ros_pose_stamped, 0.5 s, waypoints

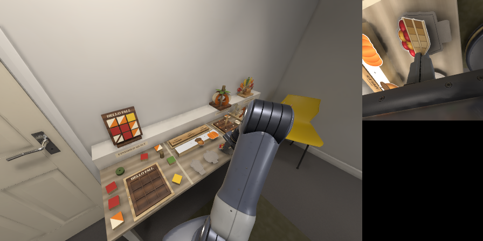R 465 -293 50, 33 10 -94, -90 -28 -34, 0. Base. Camera 25 129 664, 78 -21 -59, -26 -96 0
pose: {position: {x: 0.4651, y: -0.2926, z: 0.0504}, orientation: {x: -0.794, y: 0.583, z: -0.105, w: 0.139}}
gripper: {position: 0.0001}
base: {forward: 0.0000, left: 0.0000, turn_left: 0.000}

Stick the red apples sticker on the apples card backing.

pose: {position: {x: 0.4664, y: -0.2918, z: 0.0476}, orientation: {x: -0.803, y: 0.581, z: -0.082, w: 0.103}}
gripper: {position: 0.0000}
base: {forward: -0.0001, left: -0.0001, turn_left: 0.000}
